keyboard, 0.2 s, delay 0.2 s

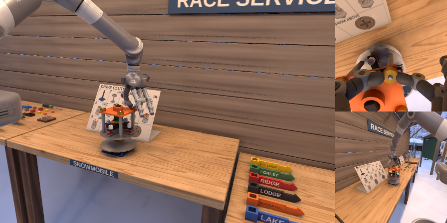R -154 281 1040, 0 100 0, 73 0 -68, 19, tips 0 -24 158, 30 99 175, 0 19 160, -30 99 175. Base. Camera 496, 1 27 96, 100 -5 0

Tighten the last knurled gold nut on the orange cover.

> e2 x15 index 0 0 -1 middle 0 -1 -1
